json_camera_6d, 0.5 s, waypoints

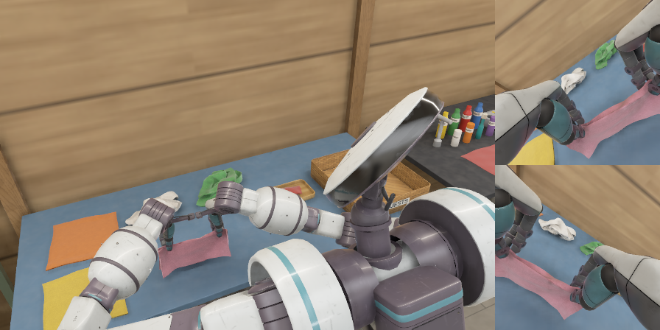R -106 229 1404, 4 83 55, -34 -51 79, 0, tips 22 43 154, 31 62 155, 6 63 153. L -274 267 1360, 4 83 56, 35 51 -79, 1, tips 21 -41 154, 30 -64 155, 7 -62 155. Base. Camera 1898, -4 -84 -55
{"right": {"position": [-0.106, 0.229, 1.404], "rotation": [-0.939, 0.224, -0.262, -0.342, -0.508, 0.791], "gripper": 0.000, "thumb": [0.022, 0.043, 0.154], "index": [0.031, 0.062, 0.155], "middle": [0.006, 0.063, 0.153]}, "left": {"position": [-0.274, 0.267, 1.360], "rotation": [0.938, -0.223, 0.267, 0.346, 0.511, -0.787], "gripper": 0.001, "thumb": [0.021, -0.041, 0.154], "index": [0.030, -0.064, 0.155], "middle": [0.007, -0.062, 0.155]}, "base": [0.000, 0.000, 0.000]}

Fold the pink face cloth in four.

{"right": {"position": [-0.046, 0.213, 1.406], "rotation": [-0.950, 0.206, -0.234, -0.308, -0.509, 0.803], "gripper": 0.000, "thumb": [0.026, 0.079, 0.138], "index": [0.028, 0.038, 0.143], "middle": [0.007, 0.054, 0.148]}, "left": {"position": [-0.214, 0.251, 1.362], "rotation": [0.951, -0.207, 0.230, 0.306, 0.513, -0.802], "gripper": 0.000, "thumb": [0.026, -0.080, 0.138], "index": [0.028, -0.039, 0.144], "middle": [0.007, -0.053, 0.149]}, "base": [0.000, 0.000, 0.000]}
